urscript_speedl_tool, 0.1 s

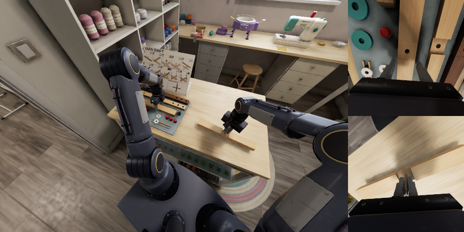R 308 594 330, 0 100 0, -66 0 75, 10. L -108 636 555, -1 100 0, 43 0 90, 56. Base. Head 37 54. Camera 673, 0 81 59, 100 0 0

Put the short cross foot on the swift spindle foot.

speedl(in_tool([0.042, 0.096, -0.001, 0.02, 0.02, 0.65]), a=5) # right
rq_move(254) # right
speedl(in_tool([-0.006, 0.002, 0.021, 0.00, 0.00, 0.00]), a=5) # left
rq_move(218) # left
set_base([0.000, 0.000, 0.00])
set_head([0.00, 0.00])
